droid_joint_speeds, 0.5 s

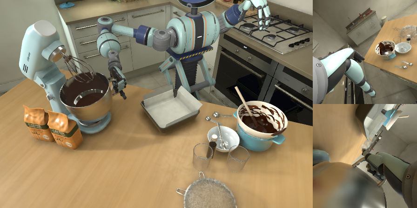R joints 76 137 -83 131 11 -12 -8, 330 -647 165, 57 -82 -9, 80 58 -17, 0, tips 61 100 75, 23 47 56, 5 45 53, -12 43 56. L joints 139 13 -86 80 99 -102 72, 469 -7 396, 0 0 -100, -100 -9 0, 96, tips 15 12 123, 21 -106 124, 4 -106 125, -13 -107 122. Torso joints 325. Camera 1122 -806 780, -67 33 -66, 47 88 -3

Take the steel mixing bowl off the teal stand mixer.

[-0.21, -0.26, 0.42, 0.17, 0.41, -0.54, 0.01, 1.00, 0.000, 0.000, 0.000, 0.000, 0.000, 0.000, 0.000, 0.000, 0.000, -0.001, 0.000, -0.002, 0.00, 0.01, 0.00, 0.01, 0.00, 0.00, 0.00, 0.00, 0.000, 0.000, 0.000, 0.000, 0.000, 0.000, 0.000, 0.000, 0.000, 0.000, 0.000, 0.000, 0.000]
